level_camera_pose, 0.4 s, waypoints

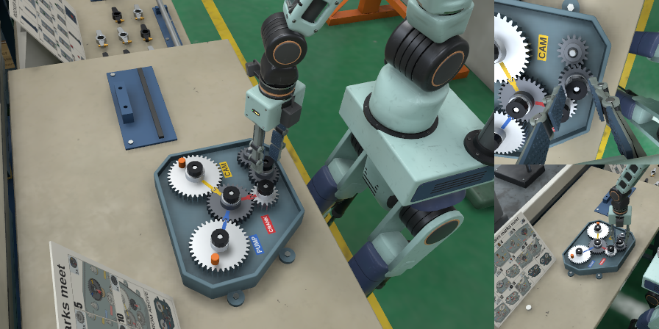R 90 727 653, 0 100 0, 71 -1 70, 40. Base. Camera 828, 5 75 65, 100 -7 0
R522682413500600500571499570040 B500500500

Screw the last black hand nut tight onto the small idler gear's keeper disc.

R522682413500600500571500570018
